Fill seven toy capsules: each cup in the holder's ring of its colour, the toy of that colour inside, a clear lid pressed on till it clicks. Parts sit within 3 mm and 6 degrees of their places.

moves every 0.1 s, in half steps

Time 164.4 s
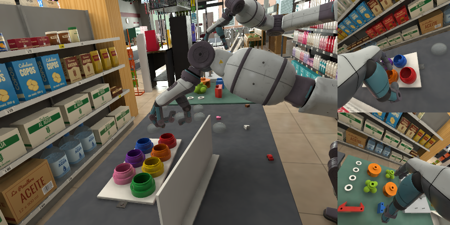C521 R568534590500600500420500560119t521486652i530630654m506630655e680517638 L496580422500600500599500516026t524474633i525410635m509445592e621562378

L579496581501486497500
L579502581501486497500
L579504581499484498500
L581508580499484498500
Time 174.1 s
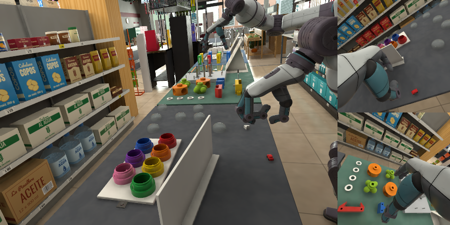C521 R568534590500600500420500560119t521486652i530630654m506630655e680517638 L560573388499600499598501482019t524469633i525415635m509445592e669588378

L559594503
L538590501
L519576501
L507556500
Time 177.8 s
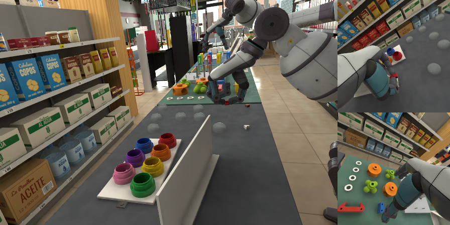C521 R568534590500600500420500560119t521486652i530630654m506630655e680517638 L537564415501600500598499480001t524459633i528430636m509445579e644580379

L402532545
L401536541
L398540536
L397542530
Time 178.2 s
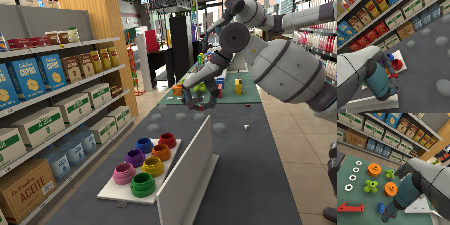C521 R568534590500600500420500560119t521486652i530630654m506630655e680517638 L517571423502600500598498480001t524459633i528430636m509445579e631575382

L397546522
L401550516
L407554510e455496538
L418558506
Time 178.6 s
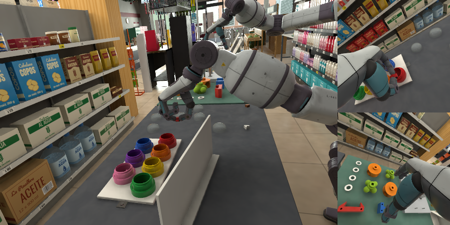C521 R568534590500600500420500560119t521486652i530630654m506630655e680517638 L497580427502600500598498480001t524459633i528430636m509445579e619571388

L438558504
L460554502
L478544501
L494534501
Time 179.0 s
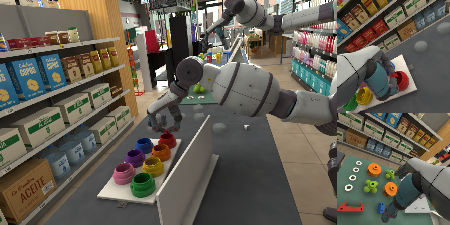C521 R568534590500600500420500560119t521486652i530630654m506630655e680517638 L487590427501600500598499480001t524459633i528430636m509445579e615572393

L500518500
hold
hold
hold
hold
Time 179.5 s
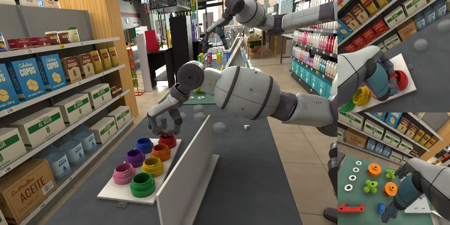C521 R568534590500600500420500560119t521486652i530630654m506630655e680517638 L487592427500600500598500480001t524459633i528430636m509445579e616573393

Lt501496499i500504498m500499500
L498500501t500499499i500501499m500499500
Lt500501500i500499500m500501500
Lm500501500
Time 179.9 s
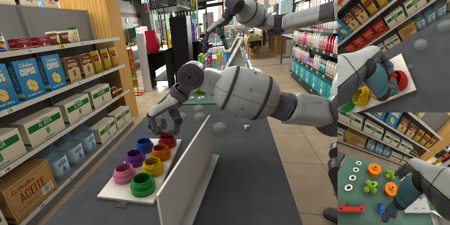C521 R568534590500600500420500560119t521486652i530630654m506630655e680517638 L487592427500600500598500480003t524460633i527429636m509444579e616573393

L500498500t500501500i500499500
L502494499t500501500i500499500
L502484499t500503500i500497500
L501476502t500506500i499491500m500500504
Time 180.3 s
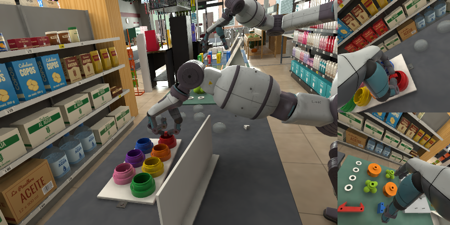C521 R568534590500600500420500560119t521486652i530630654m506630655e680517638 L487591427500600500598500480005t524462633i527428636m509445579e616572393

L503464510m500500507
L509458520t500503500m500501510
L521454544t500499500i499498499m500501509
L529456566499502498500m499500506
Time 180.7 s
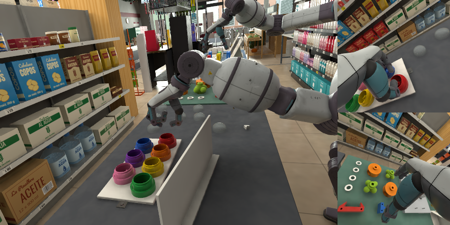C521 R568534590500600500420500560119t521486652i530630654m506630655e680517638 L489583431500600500598500480013t524466633i526420636m509446589e615571393

L535462581m499499504
L536470583
L534480571502502499500m500500501
L526486557
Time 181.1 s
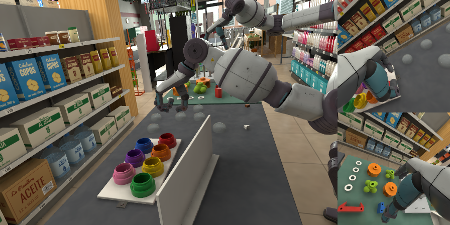C521 R568534590500600500420500560119t521486652i530630654m506630655e680517638 L496577447500600499598500479012t524465633i526419635m508446593e613572396

L518490538502502499500
L512494525
L506496510
hold
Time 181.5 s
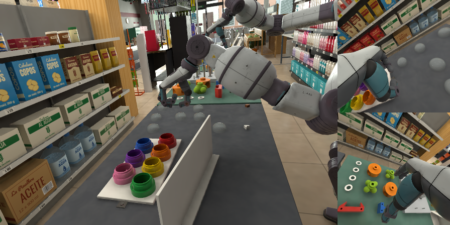C521 R568534590500600500420500560119t521486652i530630654m506630655e680517638 L499575453500600500598500478012t524465633i526419635m508446593e613573397

hold
hold
Lt500501501i500498503m500500501
Lt501508510i499488512m500501512
Lt501526519i498472519m498485539
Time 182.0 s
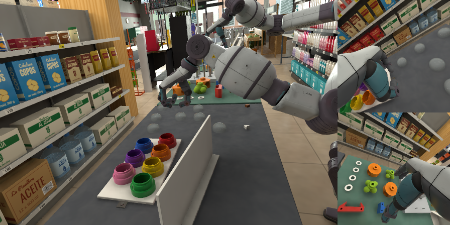C521 R568534590500600500420500560119t521486652i530630654m506630655e680517638 L499575453501600500598500478015t524467636i525415640m508447595e612573397

Lt500538518i502460515m497449557
Lt498538509i505466506m498433548
Lt498525500i506483500m500446522
Lt498512498i503493499m501472503
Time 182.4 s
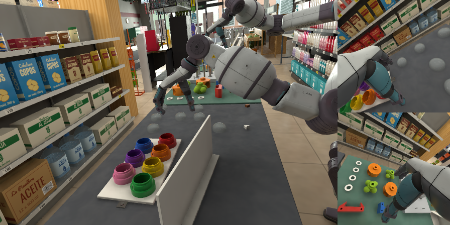C521 R568534590500600500420500560119t521486652i530630654m506630655e680517638 L499575453501600500598499478110t523509653i529373654m506385655e612573397

Lm500485499
hold
hold
Lm500498500
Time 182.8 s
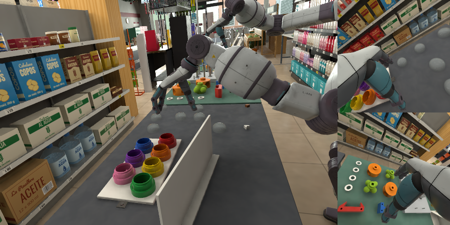C521 R568534590500600500420500560119t521486652i530630654m506630655e680517638 L499575453501600500598500478119t522514652i530372654m506371655e612573397

L501500506t500497501i500503501m500504500
L506500515498502501500t500493502i500507501m500508500
L514500531t500490501i500510500m500511500
L522502550t499489501i500509500m500511500
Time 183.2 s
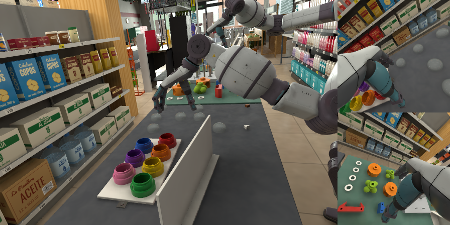C521 R568534590500600500420500560119t521486652i530630654m506630655e680517638 L500575456500600499597500477108t522507654i530380655m506378655e612573398

L531502570499502498500t499490500i500508499m500511500
L539502584t499490500i500503500m500505500
L543502595500504500500t500497500i500503500m500505500
L545504598t500497500i500504500m500504500
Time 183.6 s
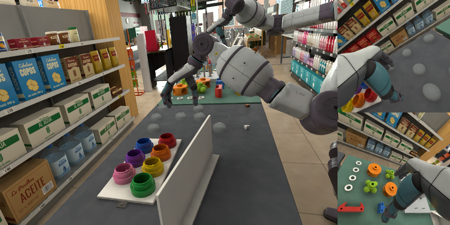C521 R568534590500600500420500560119t521486652i530630654m506630655e680517638 L508576472500600499597499476089t521496654i529387655m506387655e611576404

L545502598502504499500t500498500i500504500
L546504600e492524553
L546508600500504500500t500502500i500499500e492524558
L545512598500504500500t500497500i500503500m500502500
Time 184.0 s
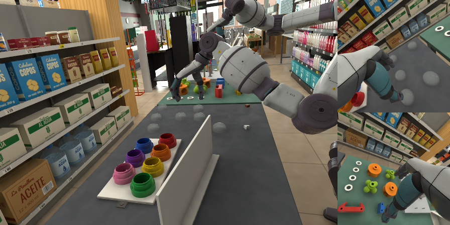C521 R568534590500600500420500560119t521486652i530630654m506630655e680517638 L517577492500600499597500474084t521495654i529390655m506391655e610581414

L542518593t500501500i501500500m499500500
L538526586t500501500m499500500
L532536572502502499500t500495500i500503500m500502500
L523540551500504500500t501489500i500508500m501504500
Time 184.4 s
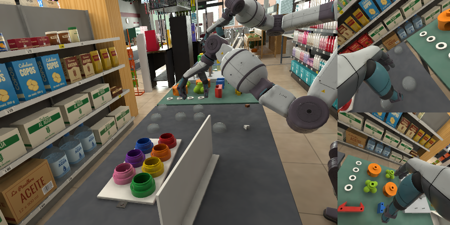C521 R568534590500600500420500560119t521486652i530630654m506630655e680517638 L525581509500600499596500472083t521495654i530391655m505392655e610585424

L514538529t501485500i499510500m501505500
L508530514t500503500i500497500m500498500
L503520505t500505500i500496500m500499500
Lt499509500i500493500m500496500
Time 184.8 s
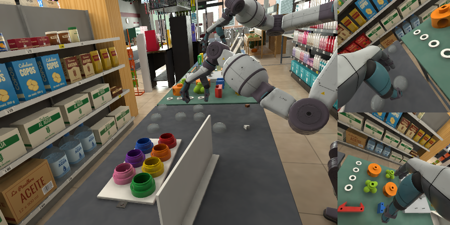C521 R568534590500600500420500560119t521486652i530630654m506630655e680517638 L527588513500600499596499471075t521489654i530394655m506393655e612588425

Lt500504499
hold
hold
L501530497502500499500t500499500m500502500
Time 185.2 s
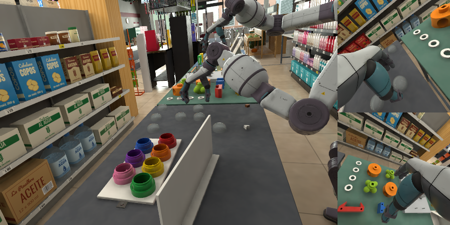C521 R568534590500600500420500560119t521486652i530630654m506630655e680517638 L527588514500600499596500471081t521493653i530392655m506391655e613588425

L500556496502498499500t500495500i500504500m500505500
L501562495t500491500i500507500m500509500
L499538498t500489500i500510500m500511500
L500518500t500488500i500511500m500511500
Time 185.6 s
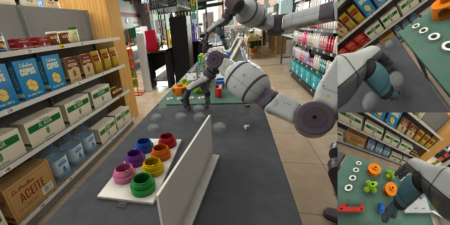C521 R568534590500600500420500560119t521486652i530630654m506630655e680517638 L527598513501600500596499472066t521485653i530398655m506400655e617591424

L501506502t500497500i500505500m500505500
Lt500498500i500505500m500504500
Lt500498500i500504500
hold
